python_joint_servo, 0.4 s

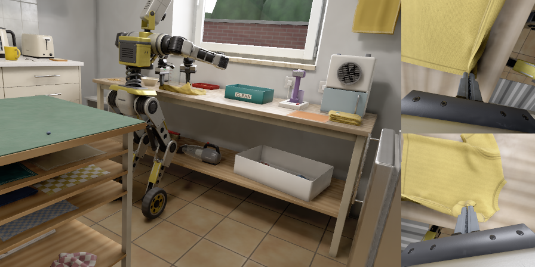R joints 71 40 -79 127 65 -91 60, 372 -95 871, 24 10 -97, 41 -91 1, 3. L joints 75 43 -89 120 75 -87 -12, 362 136 825, 2 0 -100, -100 -1 -2, 2. Torso joints 358. Base. Camera -1413 -1326 1121, 82 50 -28, 54 -84 8
right.servo_j([1.243, 0.701, -1.374, 2.225, 1.132, -1.584, 1.045])
right.gripper.move(0.003)
left.servo_j([1.315, 0.752, -1.560, 2.086, 1.309, -1.518, -0.215])
left.gripper.move(0.002)
torso.move(0.358)
base.move(0.000, 0.000, 0.000)

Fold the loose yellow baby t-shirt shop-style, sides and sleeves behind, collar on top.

right.servo_j([1.204, 0.717, -1.386, 2.119, 1.063, -1.452, 0.877])
right.gripper.move(0.001)
left.servo_j([1.308, 0.714, -1.546, 1.954, 1.406, -1.531, -0.316])
left.gripper.move(0.000)
